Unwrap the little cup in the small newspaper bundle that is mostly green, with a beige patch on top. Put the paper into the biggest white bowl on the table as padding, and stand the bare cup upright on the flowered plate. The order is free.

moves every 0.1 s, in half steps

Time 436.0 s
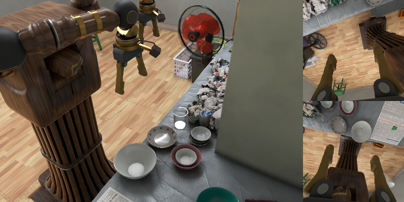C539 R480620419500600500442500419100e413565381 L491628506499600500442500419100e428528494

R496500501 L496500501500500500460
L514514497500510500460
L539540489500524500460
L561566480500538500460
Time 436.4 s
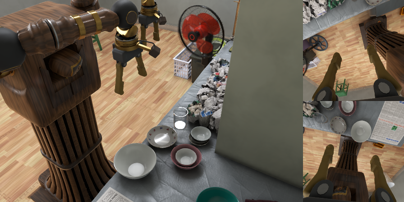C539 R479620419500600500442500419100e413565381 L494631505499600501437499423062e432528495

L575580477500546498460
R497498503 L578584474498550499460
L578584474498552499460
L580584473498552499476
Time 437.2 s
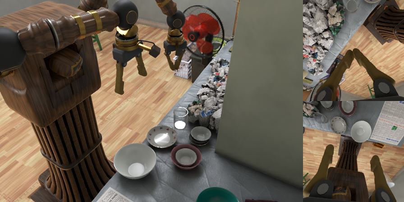C539 R480620419500600500442500419100e413564381 L520658496499600501405499468000e470540499

L580584473498550499500
L580584475498550499500
L580584473500552498500
L575582477500552498500
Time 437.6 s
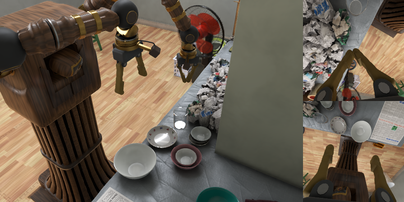C539 R480620419500600500442500419100e413564381 L533671492499600500400499495000e484552499

L567580478499552496500
L554584483499540496500
L540596487500526498500
L525586492500512498500
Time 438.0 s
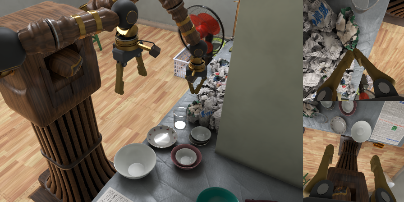C539 R479620419500600500442500419100e413564381 L542686489499600500401499515000e494566499

L514558497
hold
hold
hold
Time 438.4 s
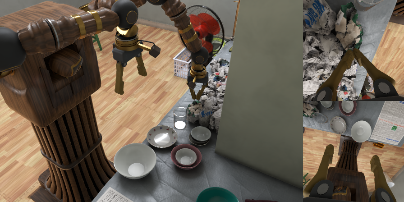C539 R479620419500600500442500419100e413564381 L543691488500600500401500517000e498572498

hold
L497498503
hold
L497512503500502500500
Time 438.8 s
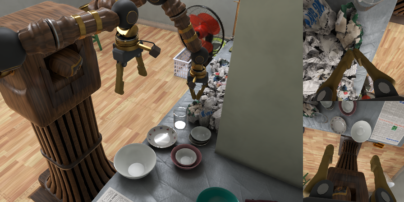C539 R480620419500600500442500419100e413564381 L543691488500600500401500517000e498572498

L499536502500504500500
L500556502500506500500
L500566502
L499558502
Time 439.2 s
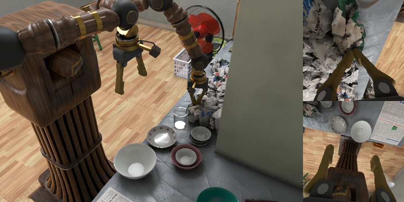C539 R480620419500600500442500419100e413565381 L543699488500600500402500519000e500578498

L497544503
L497526505
L497514503500500500540
L497504503500500500540
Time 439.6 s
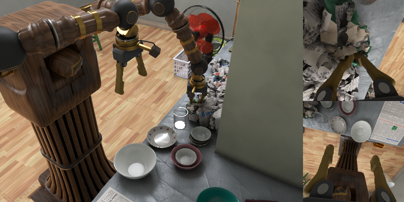C539 R480620419500600500442500419100e413564381 L543704489500600500402500519000e502583498

L498500500500500498540
L499498502500500498540
L499498502500500498540
L497498503500500500540
